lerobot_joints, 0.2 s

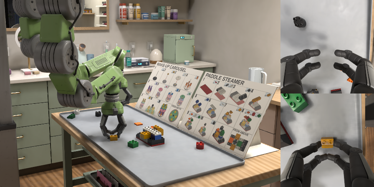R joints -42 -13 39 72 138 121 14, 364 56 844, 0 0 -100, -97 24 0, 25, tips 18 -20 146, 18 21 146, -18 5 140, -18 -5 140. L joints 14 4 30 72 130 135 -80, 509 301 900, 0 -1 -100, 96 -28 0, 33, tips 18 24 131, 18 -24 131, -18 -24 131, -18 25 130. Torso joints 801. Base. Camera -249 -1289 1348, 48 85 -21, 87 -49 0
{"right_j1.pos": -41.9, "right_j2.pos": -12.7, "right_j3.pos": 38.9, "right_j4.pos": 72.0, "right_j5.pos": 138.5, "right_j6.pos": 121.0, "right_j7.pos": 14.1, "right_grip.pos": 20, "right_thumb_x.pos": 18.3, "right_thumb_y.pos": -19.7, "right_thumb_z.pos": 145.6, "right_index_x.pos": 18.4, "right_index_y.pos": 20.9, "right_index_z.pos": 145.7, "right_middle_x.pos": -18.4, "right_middle_y.pos": 4.7, "right_middle_z.pos": 139.7, "right_ring_x.pos": -18.4, "right_ring_y.pos": -5.0, "right_ring_z.pos": 139.9, "left_j1.pos": 13.7, "left_j2.pos": 4.2, "left_j3.pos": 29.9, "left_j4.pos": 72.2, "left_j5.pos": 129.8, "left_j6.pos": 135.2, "left_j7.pos": -80.3, "left_grip.pos": 26, "left_thumb_x.pos": 18.5, "left_thumb_y.pos": 24.2, "left_thumb_z.pos": 130.8, "left_index_x.pos": 18.4, "left_index_y.pos": -24.3, "left_index_z.pos": 130.5, "left_middle_x.pos": -18.4, "left_middle_y.pos": -24.3, "left_middle_z.pos": 130.6, "left_ring_x.pos": -18.4, "left_ring_y.pos": 24.6, "left_ring_z.pos": 130.3, "t1.pos": 801.3, "forward.pos": 0.0, "left.pos": 0.0, "turn_left.pos": 0.0}

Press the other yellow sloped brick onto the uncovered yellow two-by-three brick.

{"right_j1.pos": -41.9, "right_j2.pos": -12.7, "right_j3.pos": 38.9, "right_j4.pos": 72.0, "right_j5.pos": 138.5, "right_j6.pos": 121.0, "right_j7.pos": 14.1, "right_grip.pos": 8, "right_thumb_x.pos": 18.2, "right_thumb_y.pos": 16.0, "right_thumb_z.pos": 125.9, "right_index_x.pos": 18.4, "right_index_y.pos": -27.1, "right_index_z.pos": 114.7, "right_middle_x.pos": -18.4, "right_middle_y.pos": -24.3, "right_middle_z.pos": 119.7, "right_ring_x.pos": -18.4, "right_ring_y.pos": 25.0, "right_ring_z.pos": 119.9, "left_j1.pos": 13.7, "left_j2.pos": 4.2, "left_j3.pos": 29.9, "left_j4.pos": 72.2, "left_j5.pos": 129.8, "left_j6.pos": 135.2, "left_j7.pos": -80.3, "left_grip.pos": 26, "left_thumb_x.pos": 18.4, "left_thumb_y.pos": 24.2, "left_thumb_z.pos": 130.8, "left_index_x.pos": 18.4, "left_index_y.pos": -24.1, "left_index_z.pos": 130.4, "left_middle_x.pos": -18.4, "left_middle_y.pos": -24.4, "left_middle_z.pos": 130.5, "left_ring_x.pos": -18.4, "left_ring_y.pos": 24.5, "left_ring_z.pos": 130.1, "t1.pos": 801.3, "forward.pos": 0.0, "left.pos": -0.1, "turn_left.pos": 0.0}
